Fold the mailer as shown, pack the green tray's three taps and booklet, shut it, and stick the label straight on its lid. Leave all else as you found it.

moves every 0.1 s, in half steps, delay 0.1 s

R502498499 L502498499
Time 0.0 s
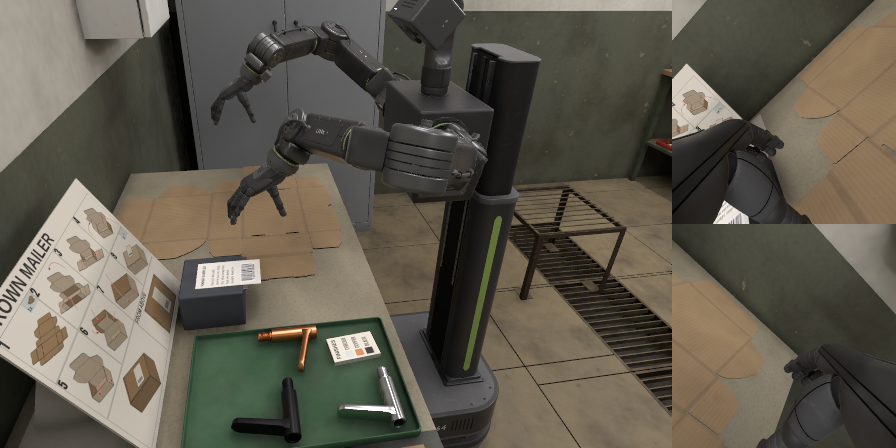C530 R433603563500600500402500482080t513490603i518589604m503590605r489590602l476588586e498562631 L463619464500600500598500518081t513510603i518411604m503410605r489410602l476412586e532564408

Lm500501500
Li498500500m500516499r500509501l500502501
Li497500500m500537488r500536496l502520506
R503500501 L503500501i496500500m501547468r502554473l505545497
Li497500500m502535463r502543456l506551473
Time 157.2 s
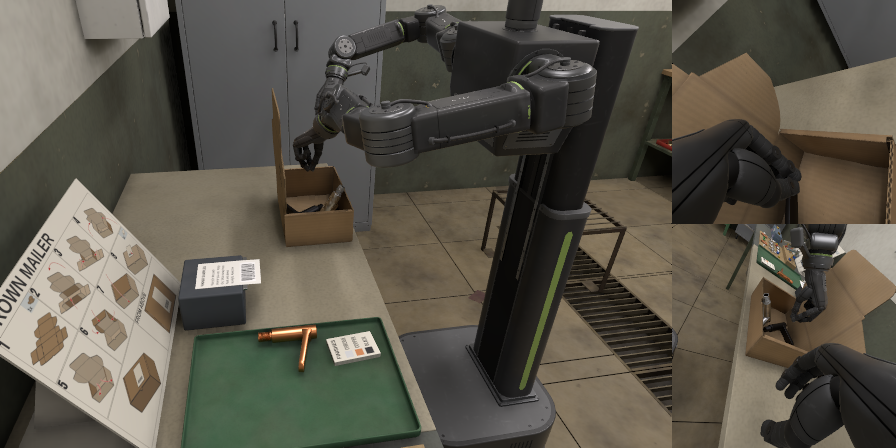C530 R500609587500600499467499406031t512517604i518562605m504561605r489562602l476563592e573549635 L487619526502600500586498449000t513468604i520457606m506454605r492466552l482467547e525567441

L513492481496542486500t500522500i501477500m500479500r500500502l500500502
L513490481495544485500i499484498m499486499r500500502
L513490481495544485500i499492498l500500501
L514492483498544486500i499496499r500500501l500500501
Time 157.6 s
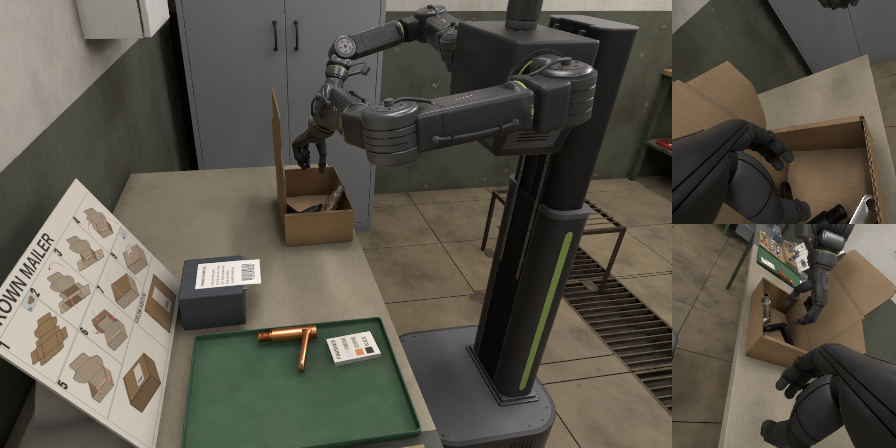C530 R500609587500600499467499406031t512517604i518562605m504561605r489562602l476563592e573549635 L489619523509600496573491432043t512489605i520434606m505433605r492466555l482467549e526565438

L514492483498542486500
L514496483498544486500m500499500
L514498483495544485500
L514502483496544486500
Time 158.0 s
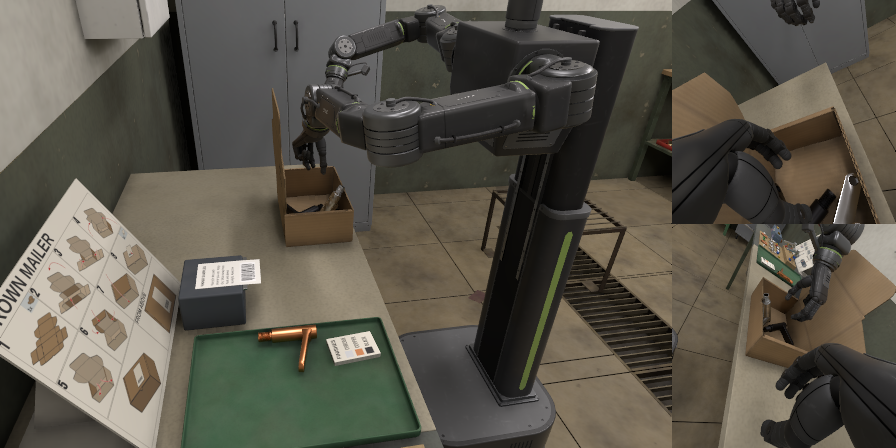C530 R500609587500600499467499406031t512517604i518562605m504561605r489562602l476563592e573549635 L491618520516598492552485416046t512490604i520431605m505432605r492466555l482467550e526565436

L517504484496544486500e499506512
L517506484496544486500e497506517
L517508484495544485500e496506521
L517512484495544485500
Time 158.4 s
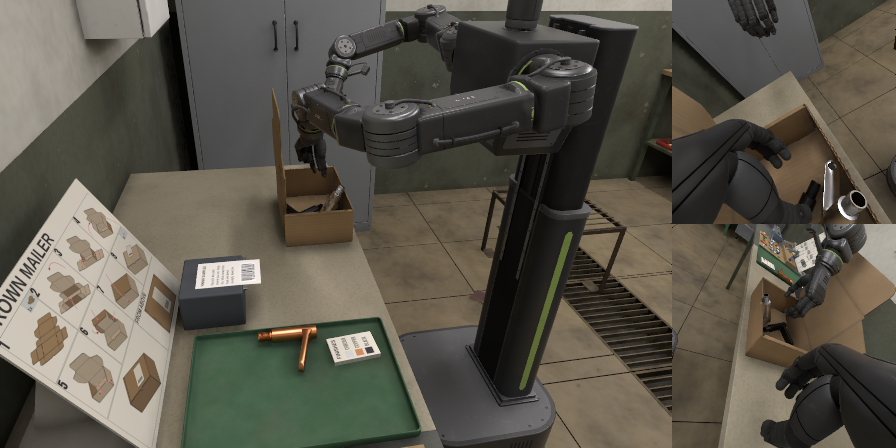C530 R500609587500600499467499406031t512517604i518562605m504561605r489562602l476563592e573549635 L494619517521596484525479406046t512490604i520431605m505431605r492466555l482467550e526566438

L518512486495544485500e497508528
L518514486496544486500e494498531
L518514486496542486500e492488532
L513510490498532490500e495488524
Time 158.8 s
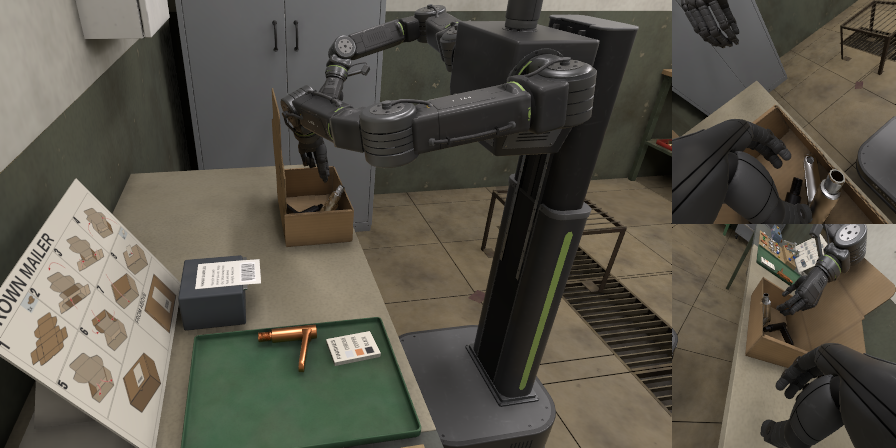C530 R500609587500600499467499406031t512517604i518562605m504561605r489562602l476563592e573549635 L496621515524594476498475403046t512490604i520431605m505431605r492466555l482467550e525566442

L508506492
hold
hold
hold
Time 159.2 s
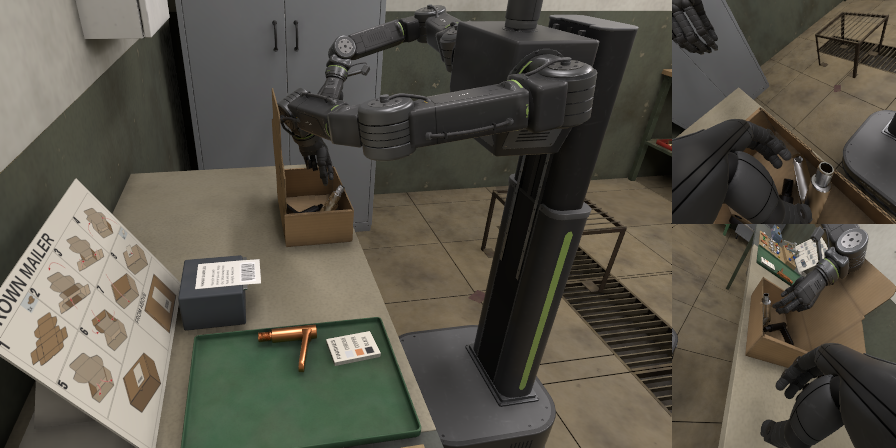C530 R500609587500600499467499406031t512517604i518562605m504561605r489562602l476563592e573549635 L497622514525593473490475404046t512490604i520431605m505431605r492466555l482467550e524566444

L504498498
hold
L505504498
L507516495e500498500
L511528491e500494496
L512532488500500500500
L511536486
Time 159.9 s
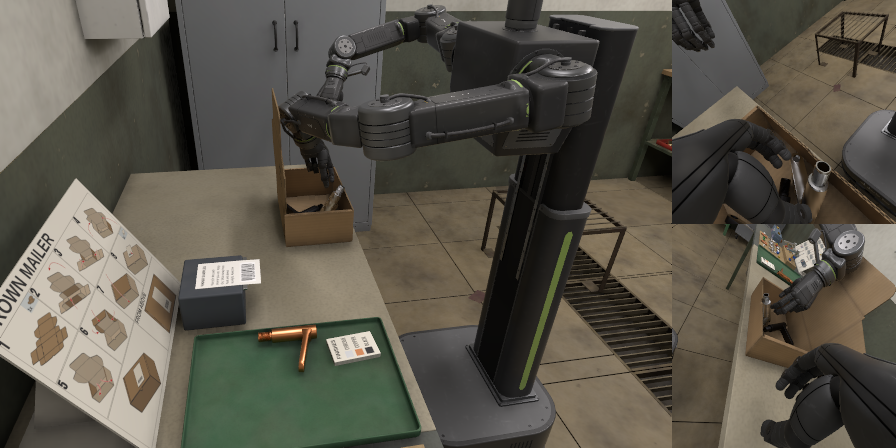C530 R500609587500600499467499406031t512517604i518562605m504561605r489562602l476563592e573549635 L498625513525593473490475404046t512490604i520431605m505431605r492466555l482467550e525565443

L511536486
L512538488
L514536487
L512532488
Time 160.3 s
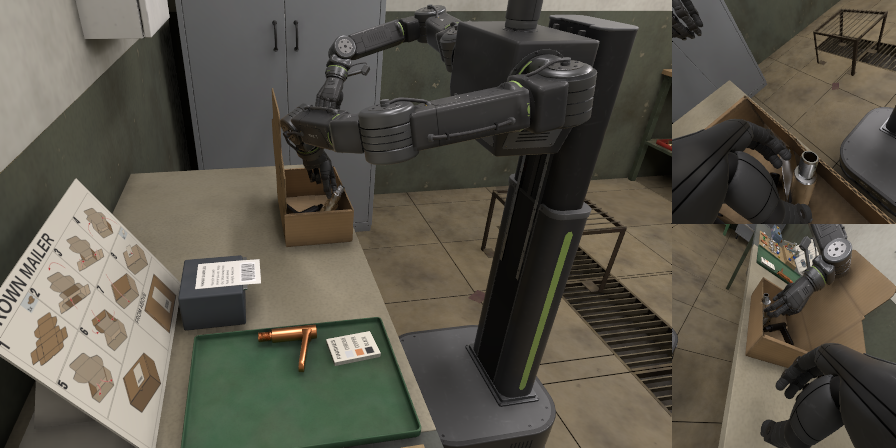C530 R500609587500600499467499406031t512517604i518562605m504561605r489562602l476563592e573549635 L499631512525593473490475404046t512490604i520431605m505431605r492466555l482467550e525567442

L509520491
hold
hold
hold
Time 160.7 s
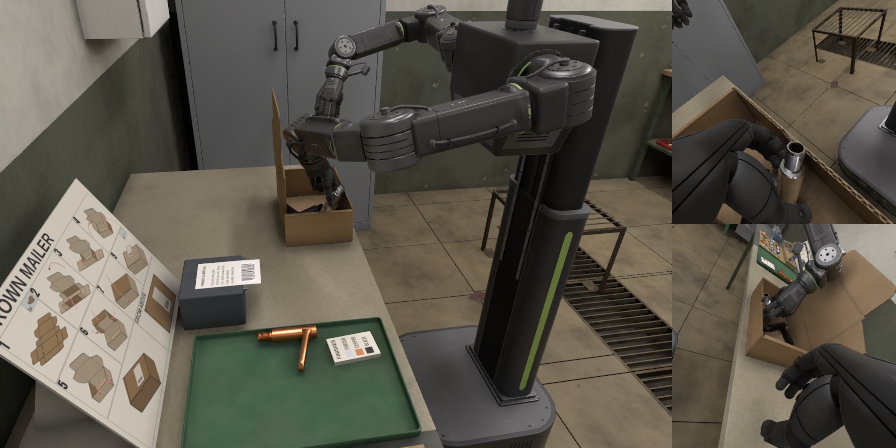C530 R500609587500600499467499406031t512517604i518562605m504561605r489562602l476563592e573549635 L501635510525593473490475404046t512490604i520431605m505431605r492466555l482467550e526570441

hold
hold
hold
L503498497
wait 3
Lt500498500i500502500m500502500
Lt500494500i500505500m500505500
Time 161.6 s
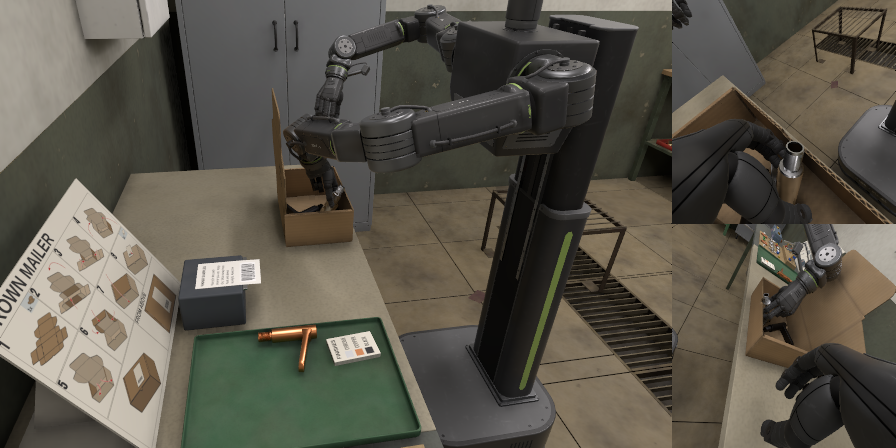C530 R500609587500600499467499406031t512517604i518562605m504561605r489562602l476563592e573549635 L501635510525593473490475404046t512490604i520432605m505432605r492466555l482467550e526570440

Lm500505500
Lt500495500i500505500m500505500
Lt500496500i500504500m500505500
Lt500496500i500504500m500505500
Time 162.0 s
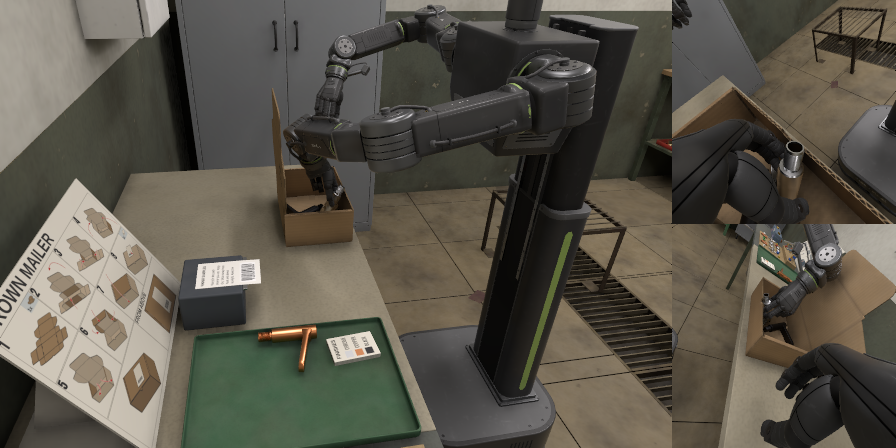C530 R500609587500600499467499406031t512517604i518562605m504561605r489562602l476563592e573549635 L501635510525593473490475404035t513484604i520437605m505437605r492466555l482467550e526570440

Lt500496500i500504500m500505500
Lt500496500i500504500m500505500
Lt500496500i500504500m500505500
Lt500496500i500504500m500505500
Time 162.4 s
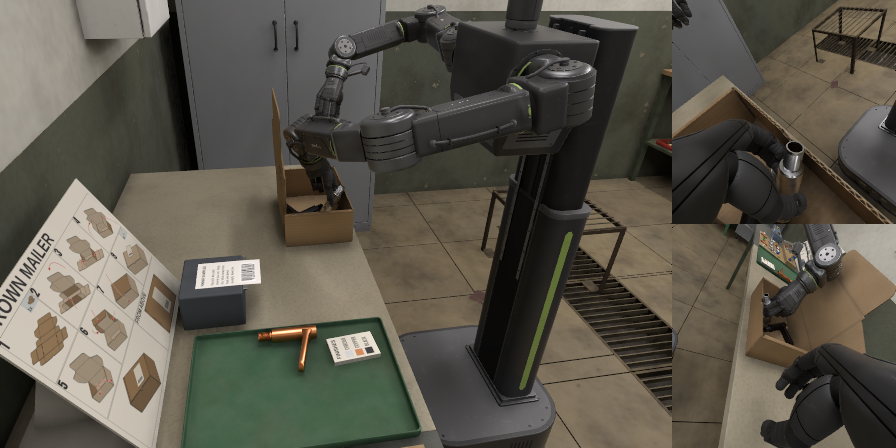C530 R500609587500600499467499406031t512517604i518562605m504561605r489562602l476563592e573549635 L501635510525593473490475404024t513479604i520443605m505444606r492466555l482467550e526570440

Lt500496500i500504500m500500499
Lt500501500i500504500
Lt500501500i500504500m500500499
Lt500496499i500501500m500503500
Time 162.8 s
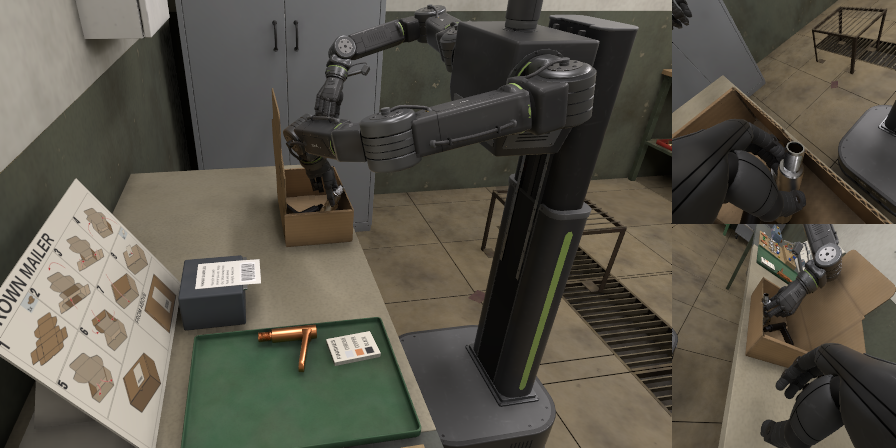C530 R500609587500600499467499406031t512517604i518562605m504561605r489562602l476563592e573549635 L501635510525593473490475404021t513479605i520447606m505443605r492466555l482467550e526570440

Lt501487497i499504498m500506498r500500498l500500498
Lt501484496i499506498m500507498l501500498
Lt501483495i499507497m500508497r500500497
Li499507498m500509497l501500498
Lt501483495i499508498r500500498
Lm499510497r500500498l500500498
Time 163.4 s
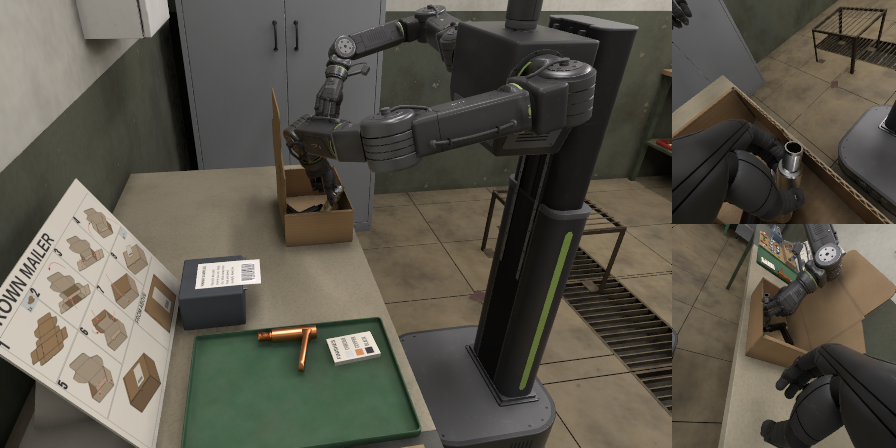C530 R500609587500600499467499406031t512517604i518562605m504561605r489562602l476563592e573549635 L501635510525593473490475404017t513476604i520447605m506445605r492466552l483467547e526570440

Lt501482494m499510496r500500498l500500498
Li499508497r500500498
Lt502481494r500500498l500500498
L501494497t502481493m500510496r500499498l500499498
L498480495t502480493i499508497
L495466493500498500500m500511496
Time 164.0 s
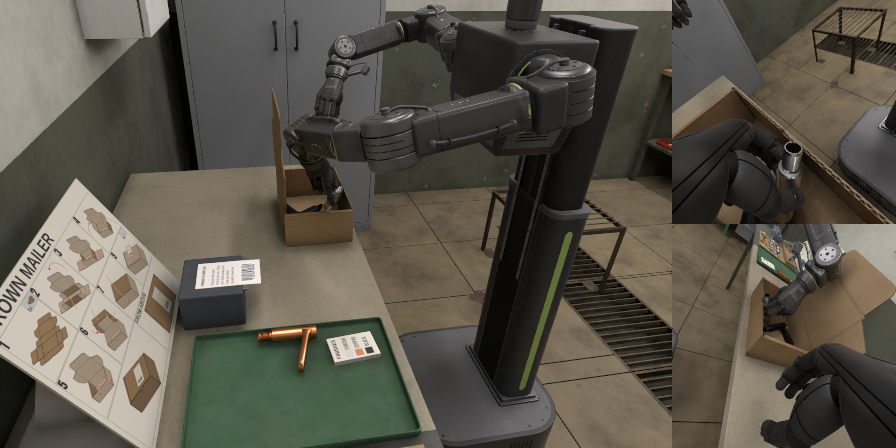C530 R500609587500600499467499406031t512517604i518562605m504561605r489562602l476563592e573549635 L501635510525593473490475404017t513476604i520448605m505445605r492466549l482467544e526570440

L490454493501492502500t501479493i498510497m500512495r499499499l500499499
L489454494502486505500t501479492m500513494e496470486
L488464497502474510500e499470478
L489476500503466512500m499513494r500499499l500499500e503474472
